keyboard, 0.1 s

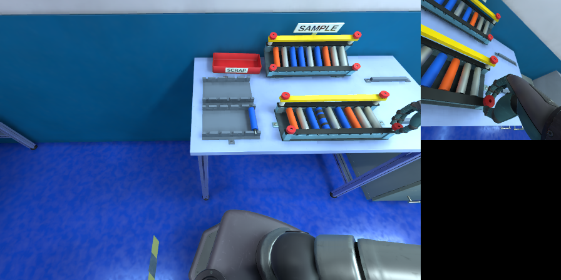R 637 510 374, 0 100 0, 33 0 94, 21, tips 15 29 124, 24 64 125, 6 66 125, -10 40 61, -21 40 55. Base. Camera 574, 0 85 53, 100 0 0

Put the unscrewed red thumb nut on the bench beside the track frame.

> x15 ring 0 0 -1
